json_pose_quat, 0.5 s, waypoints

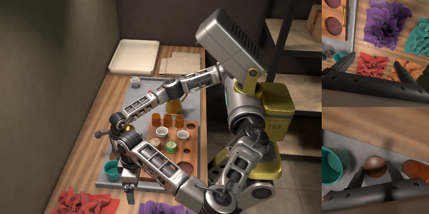R 574 34 27, 13 8 -99, 50 -87 0, 61. L 420 340 252, 0 0 -100, 0 100 0, 110. Base. Camera 274 881 1063, 8 -76 -65, -99 -10 0
{"right": {"position": [0.574, 0.034, 0.027], "rotation": [0.021, -0.963, -0.257, -0.072], "gripper": 0.061}, "left": {"position": [0.420, 0.340, 0.252], "rotation": [0.000, -0.001, 1.000, 0.000], "gripper": 0.110}, "base": [0.000, 0.000, 0.000]}

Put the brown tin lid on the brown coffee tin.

{"right": {"position": [0.528, 0.022, 0.087], "gripper": 0.053}}
